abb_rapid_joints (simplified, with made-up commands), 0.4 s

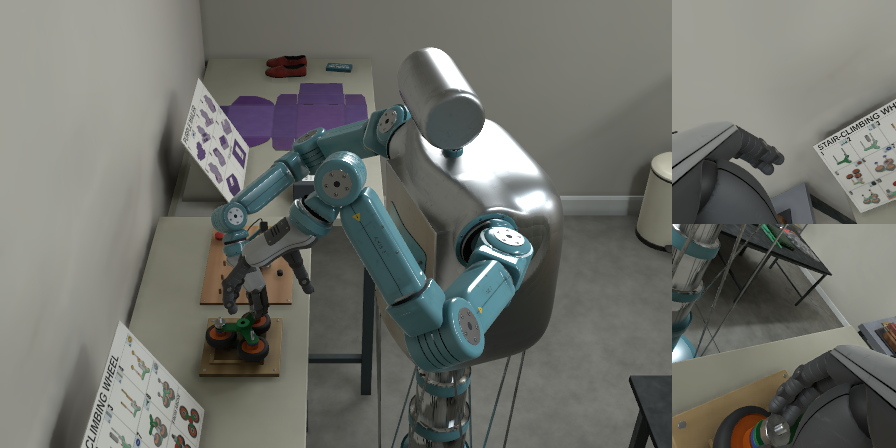R joints 40 52 -57 89 97 -67 -78, 385 -243 80, 0 0 -100, -14 99 0, 28, tips 16 25 124, 24 69 125, 6 68 125. L joints 105 50 -47 91 74 -113 32, 464 328 593, 0 0 -100, -100 0 0, 96, tips 15 12 123, 21 -106 124, 4 -106 125. Torso joints 456. Base. Camera 668 1327 1437, -24 -78 -58, -96 29 0
T_ROB_R: MoveAbsJ [39.7,51.9,-57.3,89.4,96.8,-66.8,-78.2], v10, fine, tool0;
T_ROB_R: g_MoveTo 28.4;
T_ROB_R: Set_thumb [15.5,25.0,124.2];
T_ROB_R: Set_index [24.0,68.6,124.8];
T_ROB_R: Set_middle [6.5,68.1,124.9];
T_ROB_L: MoveAbsJ [105.0,49.8,-47.1,91.2,73.8,-113.4,32.2], v10, fine, tool0;
T_ROB_L: g_MoveTo 96.0;
T_ROB_L: Set_thumb [15.2,12.0,123.1];
T_ROB_L: Set_index [21.2,-105.7,124.2];
T_ROB_L: Set_middle [4.1,-106.2,125.3];
Set_torso [456.2];
Set_base [0.0,0.0,0.0];

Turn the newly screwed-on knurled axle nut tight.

T_ROB_R: MoveAbsJ [53.0,36.7,-66.9,71.8,93.6,-97.3,-119.8], v200, fine, tool0;
T_ROB_R: g_MoveTo 27.9;
T_ROB_R: Set_index [23.9,68.7,124.8];
T_ROB_R: Set_middle [6.4,68.0,124.9];
Set_base [0.0,-0.1,0.0];
